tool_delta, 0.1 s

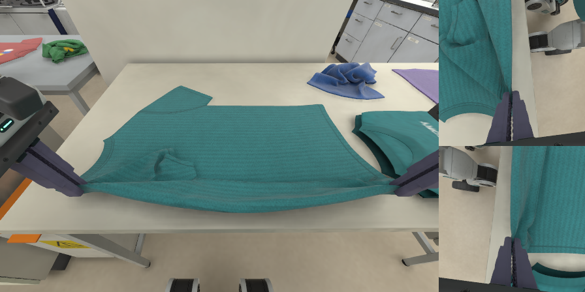R 331 279 147, -1 100 4, -1 -4 100, 4. L -259 278 146, 0 100 4, 2 4 -100, 4. Base. Head 0 49. Camera 1179, 0 75 66, 100 0 0

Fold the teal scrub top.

R499491490501500500497 L499510489499500500497 B500500500
